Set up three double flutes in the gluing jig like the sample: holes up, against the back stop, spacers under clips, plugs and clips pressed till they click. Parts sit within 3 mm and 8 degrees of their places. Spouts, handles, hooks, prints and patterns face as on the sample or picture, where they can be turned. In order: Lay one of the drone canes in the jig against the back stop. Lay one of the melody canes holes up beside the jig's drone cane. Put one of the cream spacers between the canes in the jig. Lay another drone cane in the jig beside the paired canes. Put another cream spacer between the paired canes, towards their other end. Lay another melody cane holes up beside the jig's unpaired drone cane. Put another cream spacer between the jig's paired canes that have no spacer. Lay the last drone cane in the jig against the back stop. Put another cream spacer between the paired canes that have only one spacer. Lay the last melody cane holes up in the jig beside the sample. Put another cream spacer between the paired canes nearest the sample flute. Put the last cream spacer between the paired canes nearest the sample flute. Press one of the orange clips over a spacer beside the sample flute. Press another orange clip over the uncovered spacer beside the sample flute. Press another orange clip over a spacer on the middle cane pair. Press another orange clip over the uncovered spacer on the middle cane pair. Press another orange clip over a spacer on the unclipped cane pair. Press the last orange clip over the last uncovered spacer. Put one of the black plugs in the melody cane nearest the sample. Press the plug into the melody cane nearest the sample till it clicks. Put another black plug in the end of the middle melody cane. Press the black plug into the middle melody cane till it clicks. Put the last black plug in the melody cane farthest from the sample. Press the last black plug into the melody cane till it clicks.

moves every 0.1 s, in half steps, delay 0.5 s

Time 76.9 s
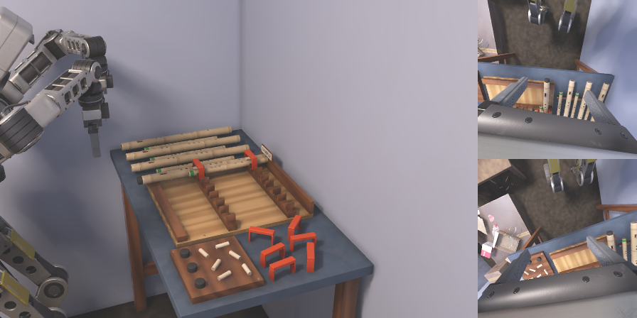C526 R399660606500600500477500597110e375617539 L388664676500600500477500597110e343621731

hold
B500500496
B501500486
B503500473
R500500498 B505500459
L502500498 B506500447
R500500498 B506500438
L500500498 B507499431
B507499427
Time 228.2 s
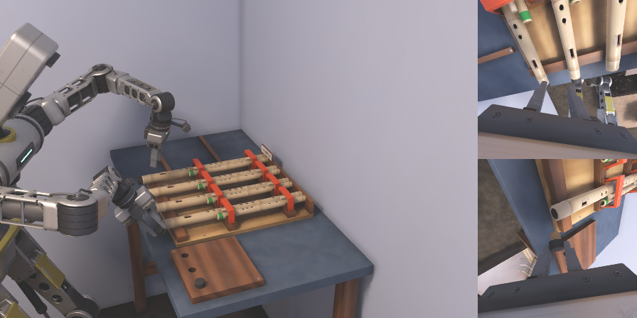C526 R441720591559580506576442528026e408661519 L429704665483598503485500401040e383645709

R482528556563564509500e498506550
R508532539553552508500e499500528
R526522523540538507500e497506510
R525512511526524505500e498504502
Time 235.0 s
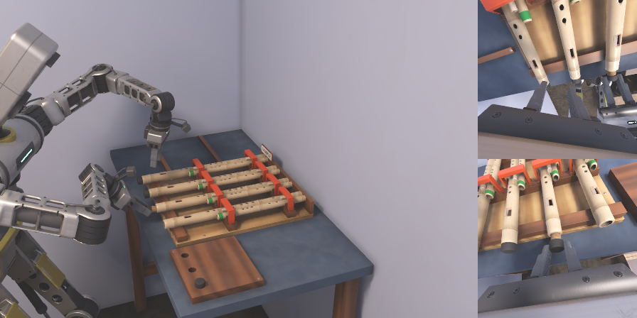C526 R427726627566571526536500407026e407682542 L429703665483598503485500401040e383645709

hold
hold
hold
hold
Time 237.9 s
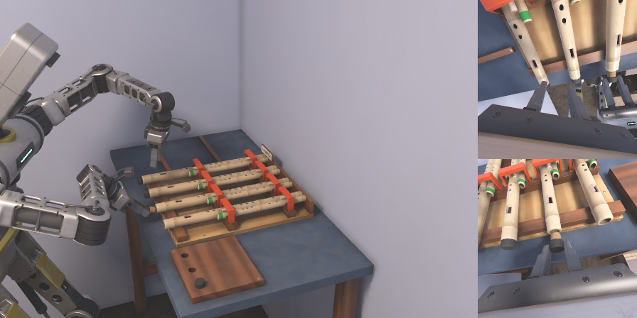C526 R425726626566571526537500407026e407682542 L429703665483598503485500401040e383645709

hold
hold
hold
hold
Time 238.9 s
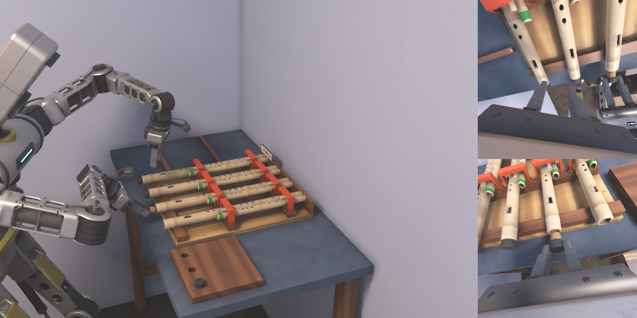C526 R425726626566571526537500407026e407682542 L429703665483598503485500401040e383645709

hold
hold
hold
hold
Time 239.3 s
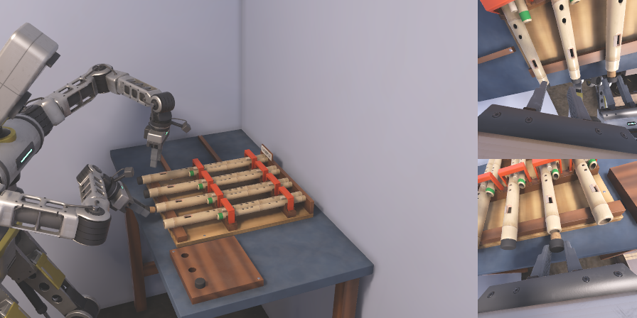C526 R425726626566571526537500407026e407682542 L429703665483598503485500401040e383645709

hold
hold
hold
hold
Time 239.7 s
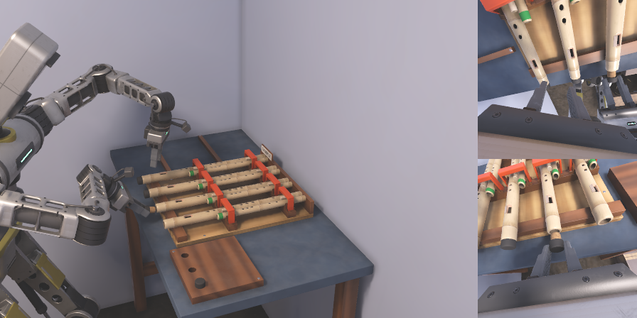C526 R425726626566571526537500407026e407682542 L429703665483598503485500401040e383645709

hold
R500500500505500489500e504488502
R502502500508500479500e507478505
R502502502509498477500e507474509
R502502500508498481500e507470511
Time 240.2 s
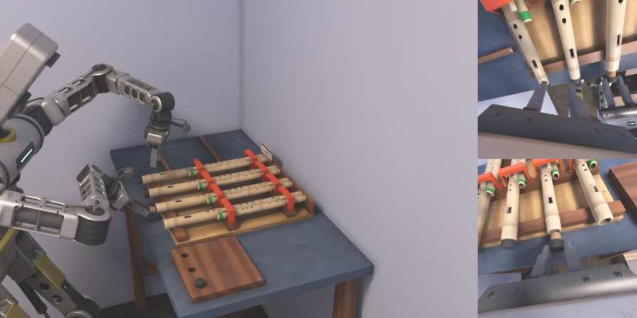C526 R425726626566571526537500407026e407682542 L429703665483598503485500401040e383645709

R502500500505498489500
hold
R500500500
hold
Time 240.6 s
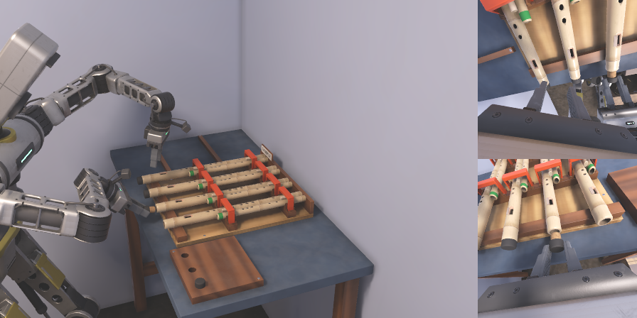C526 R425726626569566528537500407026e407680542 L429704665483598503485500401040e383645709

hold
hold
hold
hold
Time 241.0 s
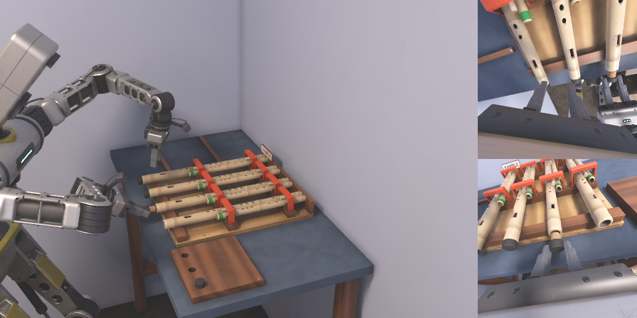C526 R426726626576557532538500408026e408676544 L429703665483598503485500401040e383645709

hold
hold
hold
hold
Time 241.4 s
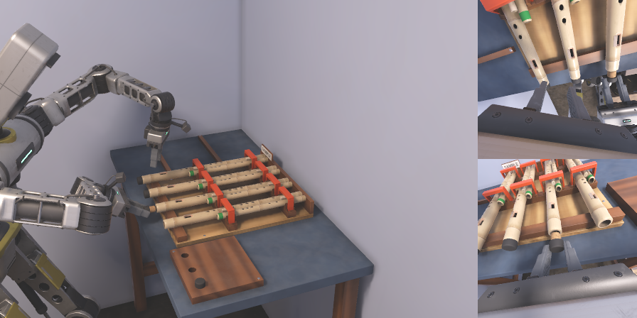C526 R426726626576557531538500408026e408676544 L429703665483598503485500401040e383645709

hold
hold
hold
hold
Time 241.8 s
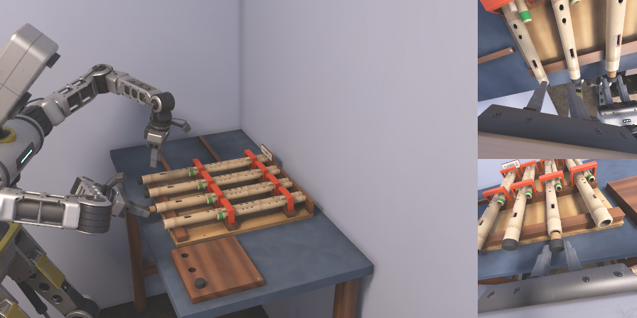C526 R426726626576557531538500408026e408676544 L429703665483598503485500401040e383645709

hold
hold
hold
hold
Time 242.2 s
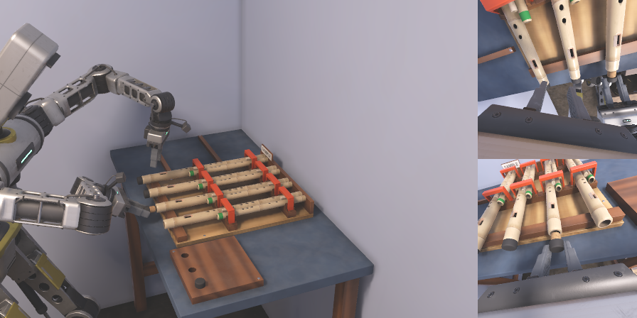C526 R426726626576557531538500408026e408676544 L429703665483598503485500401040e383645709

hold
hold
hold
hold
